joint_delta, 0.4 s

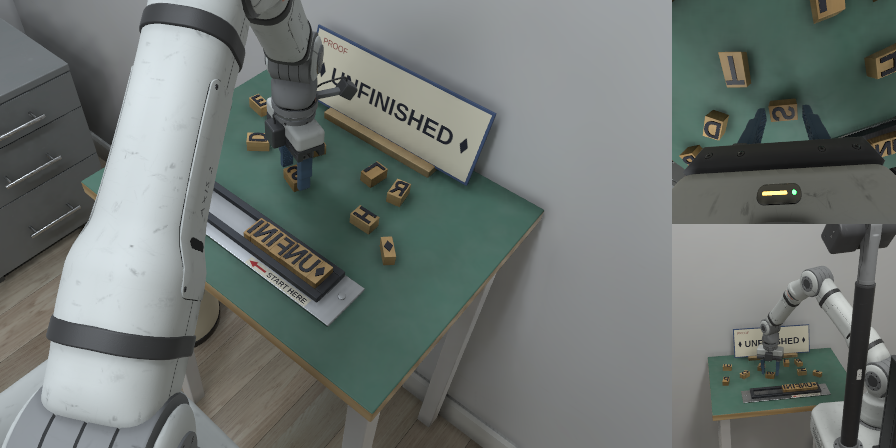R joints -30 50 92 0 38 50, 569 298 29, 0 0 -100, -33 -94 0, 52. Torso joints 569. Camera 36 -217 745, 52 41 -75, 66 -75 5

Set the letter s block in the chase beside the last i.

R500506499500495500491
